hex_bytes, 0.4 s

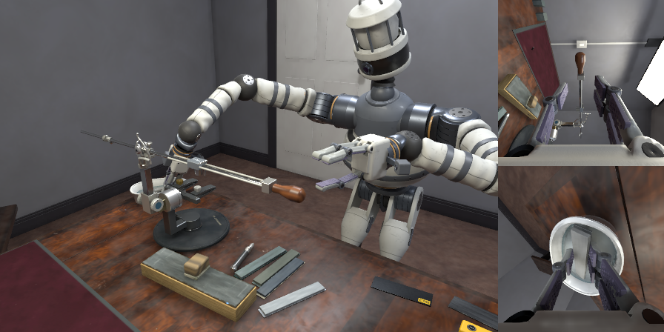R -286 515 1093, -43 87 24, 33 40 -85, 24. L 138 271 620, -85 0 -53, -1 -100 1, 46. Camera 555, -1 38 92, 100 3 0

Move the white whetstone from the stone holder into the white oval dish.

7F97FD7C9800800800B638008008008008008009DA
